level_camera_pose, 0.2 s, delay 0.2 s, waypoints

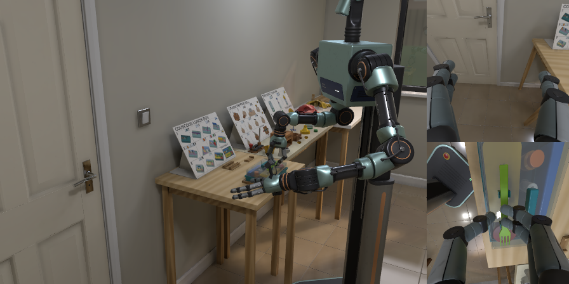R 315 712 1900, -7 100 4, -84 -8 54, 7, tips 0 -12 144, 12 12 146, -12 12 146. L 108 579 1296, -82 32 47, 51 4 86, 126, tips 0 75 145, 12 -74 147, -12 -74 147. Base. Camera 1661, 0 30 95, 100 1 0
R579678725493600504416492554007t500500500i500500500m500500500 L527645574418532547551504586126t500500500i500500500m500500500 B500500500

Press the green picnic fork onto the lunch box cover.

R579682725493600505416491553012t500497502i500503501m500503501
